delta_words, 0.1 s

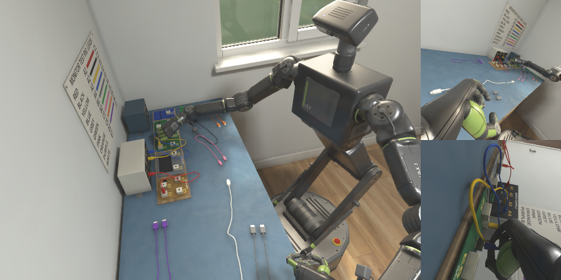R -359 856 1059, -89 45 6, -13 -14 -98, 1, tips 15 35 107, 18 57 110, 7 45 63, -10 44 56, -22 41 51. L 214 762 352, 14 50 85, 99 0 -16, 16, tips 17 -25 106, 17 -68 108, 6 -44 74, -10 -40 66, -22 -39 60. Base. Camera 898, -6 65 76, 100 9 0

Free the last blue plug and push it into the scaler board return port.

R right 0 tipaway 0 close 1t504503497i501499495m500500507r500496505l501498506 L right 0 open 1t500501500i499499499m500500500r500500500l501500500
